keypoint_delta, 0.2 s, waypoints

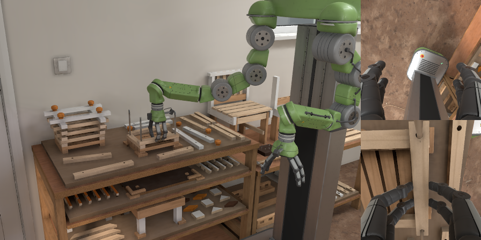R -108 676 1686, 1 100 1, 50 1 -86, 23, tips 18 -19 146, 18 20 146, -18 20 145, -18 -19 146. L 399 660 1257, 0 100 0, -77 0 64, 126, tips 18 74 147, 18 -74 147, -18 -74 147, -18 74 147. Base. Camera 770, 0 33 95, 100 -1 0

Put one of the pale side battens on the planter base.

R500500500497500506504500494t500496500i500503500m500503500r500497500 L500500500 B500500500
